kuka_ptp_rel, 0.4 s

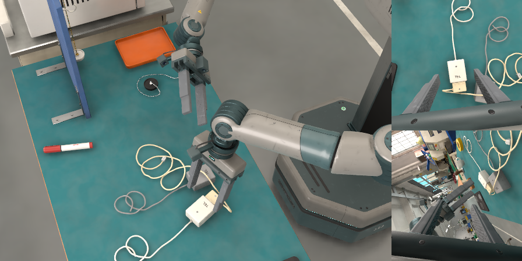R joints 60 30 -71 88 -52 20 57, 726 64 175, 32 94 -13, -53 7 -84, 66. L joints 86 32 -92 79 -107 79 -110, 773 244 92, 25 10 -96, 37 -93 0, 80. Torso joints 685. Camera 1038 789 1254, -23 -52 -82, -92 39 1

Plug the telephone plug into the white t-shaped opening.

R: PTP_REL {A1 -0.02, A2 -0.04, A3 0.04, A4 -0.09, A5 0.02, A6 0.06, A7 -0.04}
L: PTP_REL {A1 1.45, A2 0.30, A3 0.59, A4 0.98, A5 0.94, A6 1.69, A7 0.20}
